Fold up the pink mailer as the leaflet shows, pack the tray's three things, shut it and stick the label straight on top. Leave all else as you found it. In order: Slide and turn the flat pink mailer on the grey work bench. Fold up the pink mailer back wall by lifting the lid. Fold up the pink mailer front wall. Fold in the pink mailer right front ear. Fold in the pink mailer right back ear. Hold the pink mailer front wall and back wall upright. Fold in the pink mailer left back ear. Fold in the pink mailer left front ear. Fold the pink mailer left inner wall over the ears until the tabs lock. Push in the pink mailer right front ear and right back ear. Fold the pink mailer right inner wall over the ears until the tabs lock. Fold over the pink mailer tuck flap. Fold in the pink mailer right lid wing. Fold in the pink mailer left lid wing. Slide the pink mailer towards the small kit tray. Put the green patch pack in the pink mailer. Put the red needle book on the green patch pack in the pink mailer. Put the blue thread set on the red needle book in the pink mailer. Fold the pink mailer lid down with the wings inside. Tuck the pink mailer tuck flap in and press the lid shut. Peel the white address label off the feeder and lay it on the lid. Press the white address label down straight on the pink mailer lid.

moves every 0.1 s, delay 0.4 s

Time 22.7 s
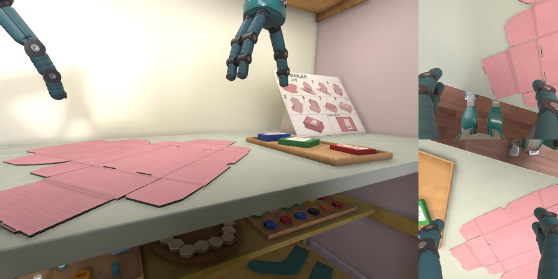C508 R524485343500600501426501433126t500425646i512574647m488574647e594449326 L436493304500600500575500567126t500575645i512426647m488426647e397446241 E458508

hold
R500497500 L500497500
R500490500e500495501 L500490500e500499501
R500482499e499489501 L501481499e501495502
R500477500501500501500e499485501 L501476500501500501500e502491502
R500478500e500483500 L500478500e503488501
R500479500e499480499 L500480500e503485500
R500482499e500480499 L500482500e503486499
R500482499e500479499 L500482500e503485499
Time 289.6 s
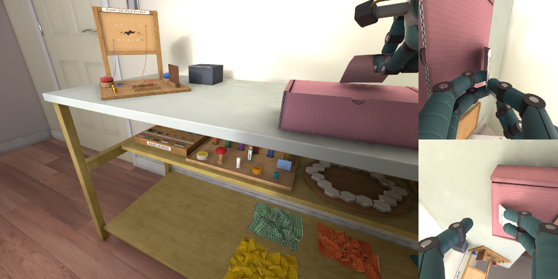C525 R598496352473586543461531413044t500469646i512530646m488530647e623459254 L574504336533547582511412546000t500507643i512492645m488497644e484460311 E517525

hold
hold
R490507506497501496500 L499505500
R480515512495503491500 L498510499499500500500
R475518514494504489500 L497514497498500501500
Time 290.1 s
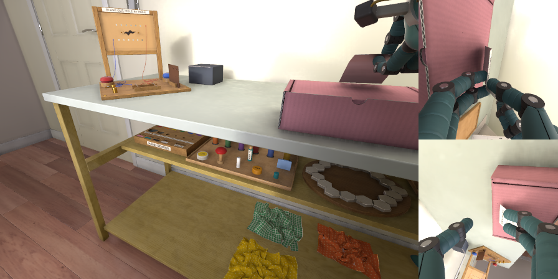C525 R598496352473586543461531413044t500469646i512530646m488530647e622459254 L573504336533547582511412546000t500507643i512492646m488497644e484460311 E517525

R477517513494504489500 L497514496498500501500t500499499
R482517511494503491500 L498515495497500501500
R485517509495503492500 L498515496497500501500
R488516506497502494500 L499509498
R491515504498502495500
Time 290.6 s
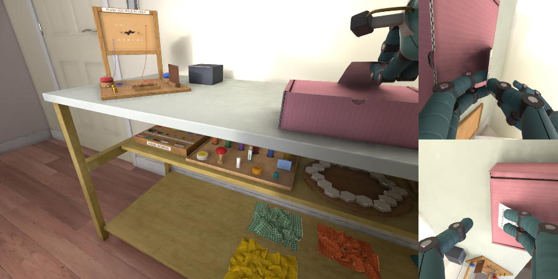C525 R591501356484591538461529413044t500469646i512530646m488530647e617459261 L573507336533548581511413547000t500507644i512492646m488497644e484462311 E517525

R494515503498501496500
R494514503498501497500 Li500501499
R497509502
hold
R500504500i500503502 Li500501500
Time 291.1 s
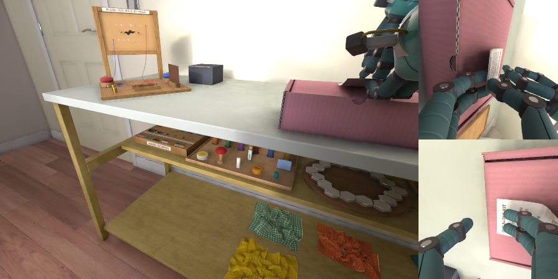C525 R583511360500595530460528413044t500469646i512530646m488530647e605460272 L572513334532551580512414550000t500507643i512492646m488497644e484465311 E517525

hold
Ri500504502
Ri500505502m500501500
Ri500506502
Lt500503500i500497500m500497500
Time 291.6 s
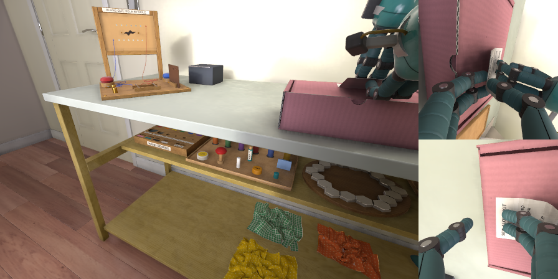C525 R582514361502596529460527412042t500469646i512527645m488529647e604461273 L572513334532551580512414550000t500507643i512492645m488497644e484465311 E517525

Ri500507502 Lt500508500i500493500m500491501
L500499501t500511501i500492500m500487502
Ri500508503 L500498501t500508502i500494501m500486503
L500498500t500504502i500496501m500488503
Ri500509503 L499499499i500497501m500496501
